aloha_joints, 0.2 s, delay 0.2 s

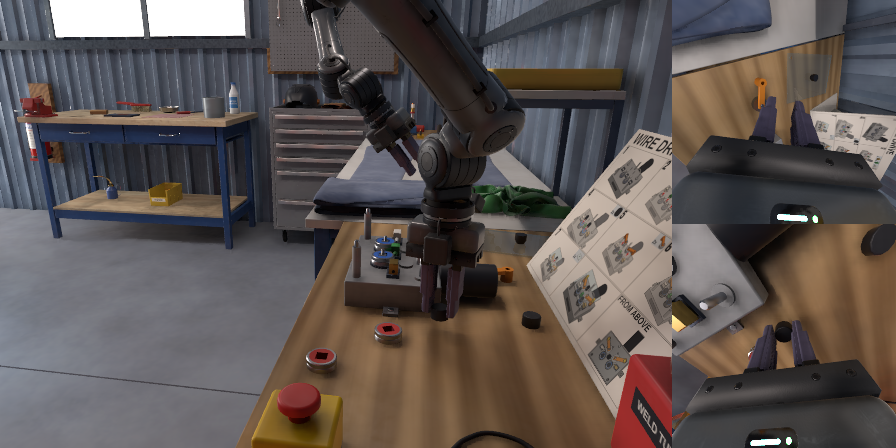R joints 37 30 -86 80 -53 -38 -126, 344 -157 42, 1 0 -100, 94 -33 1, 25. L joints -2 62 -72 118 36 -45 -57, 305 273 157, 62 0 -79, 74 -35 58, 24. Torso joints 715. Base. Camera 291 -775 359, -15 94 -31, 99 16 0
[-0.040, 1.074, -1.258, 2.055, 0.621, -0.786, -0.991, 0.25, 0.654, 0.530, -1.500, 1.396, -0.929, -0.664, -2.194, 0.26, 0.715, 0.000, 0.000, 0.000]

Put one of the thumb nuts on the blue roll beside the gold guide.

[-0.040, 1.074, -1.258, 2.053, 0.621, -0.785, -0.991, 0.25, 0.679, 0.507, -1.453, 1.665, -1.230, -0.786, -1.976, 0.01, 0.716, 0.000, 0.000, 0.000]
